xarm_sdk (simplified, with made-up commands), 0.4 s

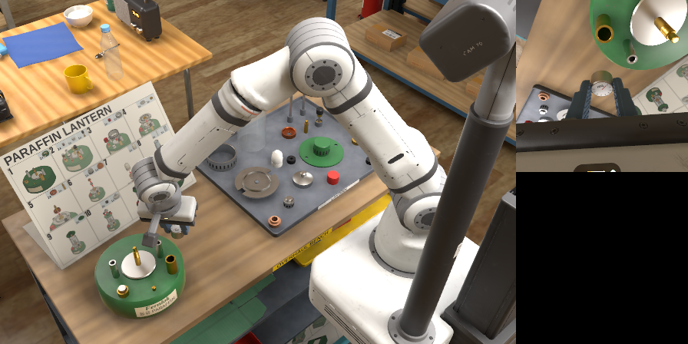R 394 375 162, 20 -23 -95, 72 69 -1, 29. Base. Camera -320 721 1074, 56 -45 -69, -63 -78 0
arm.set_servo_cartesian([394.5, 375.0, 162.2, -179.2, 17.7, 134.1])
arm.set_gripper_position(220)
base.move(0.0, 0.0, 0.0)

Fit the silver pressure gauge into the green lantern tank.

arm.set_servo_cartesian([356.3, 454.8, 148.8, -179.2, 17.5, 151.7])
arm.set_gripper_position(1)
base.move(0.1, 0.0, 0.0)
